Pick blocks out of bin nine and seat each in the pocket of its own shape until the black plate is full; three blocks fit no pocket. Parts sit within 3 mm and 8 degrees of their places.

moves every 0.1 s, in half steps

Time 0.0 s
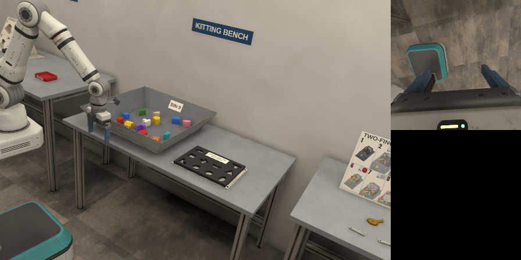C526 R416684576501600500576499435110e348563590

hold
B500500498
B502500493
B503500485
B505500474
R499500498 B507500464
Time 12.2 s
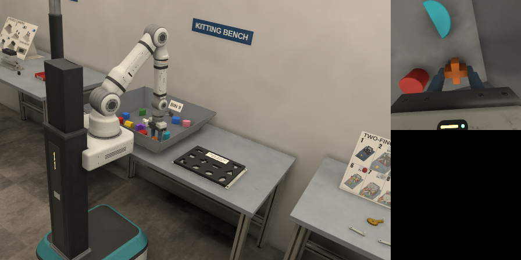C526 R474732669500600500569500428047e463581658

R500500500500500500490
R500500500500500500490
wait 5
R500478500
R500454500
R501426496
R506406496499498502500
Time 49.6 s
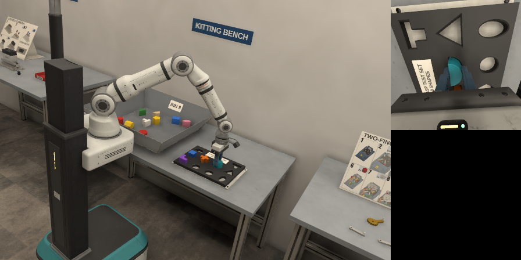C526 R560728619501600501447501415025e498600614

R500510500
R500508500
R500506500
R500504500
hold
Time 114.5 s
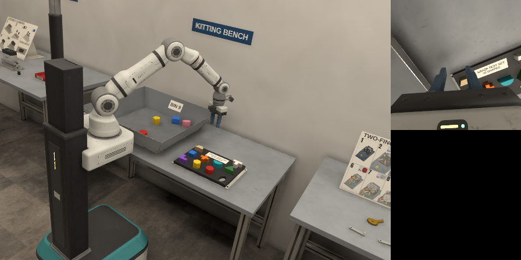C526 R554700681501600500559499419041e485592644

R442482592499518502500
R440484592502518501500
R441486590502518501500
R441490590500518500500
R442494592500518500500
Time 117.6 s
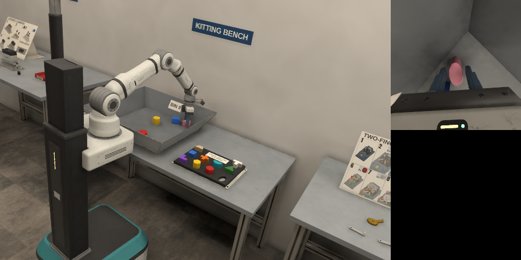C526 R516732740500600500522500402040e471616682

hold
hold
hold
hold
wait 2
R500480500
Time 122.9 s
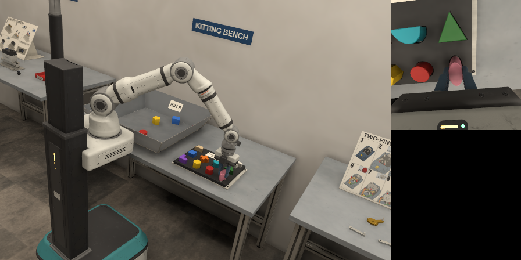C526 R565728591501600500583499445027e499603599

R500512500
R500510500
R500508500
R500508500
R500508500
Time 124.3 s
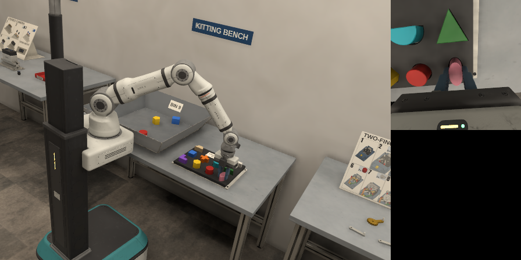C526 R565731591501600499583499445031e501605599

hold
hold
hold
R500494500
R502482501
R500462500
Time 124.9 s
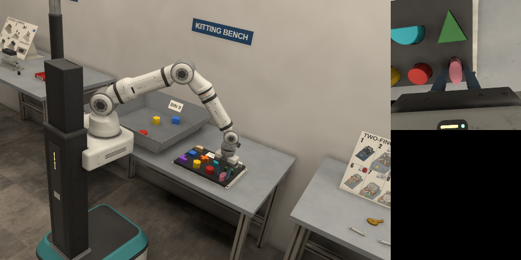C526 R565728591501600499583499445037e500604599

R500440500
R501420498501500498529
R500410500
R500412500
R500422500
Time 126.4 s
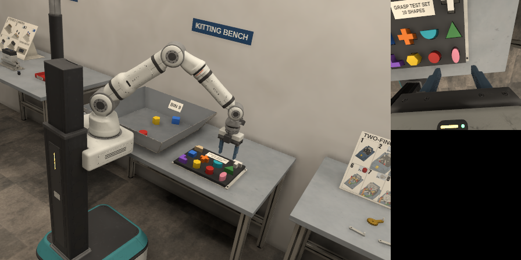C526 R565698591502600500583499445066e488587600

hold
hold
hold
hold
hold
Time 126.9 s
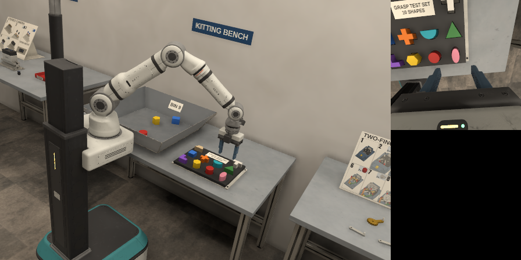C526 R565698591502600500583498445066e488587600

done
